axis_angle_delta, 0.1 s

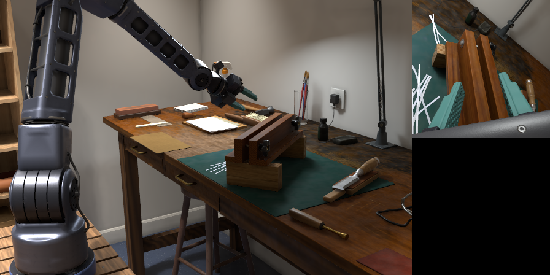R 876 183 231, 86 4 -51, 41 -63 65, 49. Camera -81 -1277 597, 46 85 -27, 87 -49 -3

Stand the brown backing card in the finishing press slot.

position: -4.3 6.2 -1.0; rotation: -0.52 -0.71 0.48 9.5; gripper: 4.6
